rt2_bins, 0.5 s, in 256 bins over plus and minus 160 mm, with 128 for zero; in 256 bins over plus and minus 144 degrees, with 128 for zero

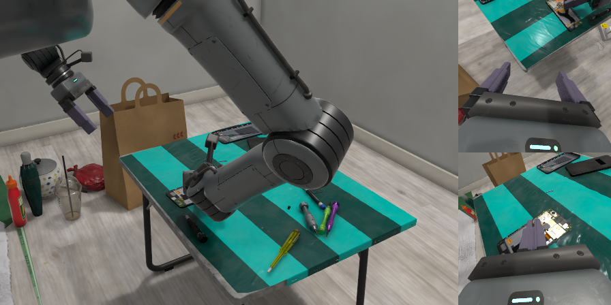R 410 -44 30, 66 59 -47, 67 -74 0, 2. L 365 260 117, 27 -58 -76, -90 -43 0, 94. Base. Camera -360 -697 637, 70 53 -47, 60 -80 0

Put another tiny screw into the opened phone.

0 135 121 135 128 128 128 255 128 128 128 128 128 128 0 128 128 128
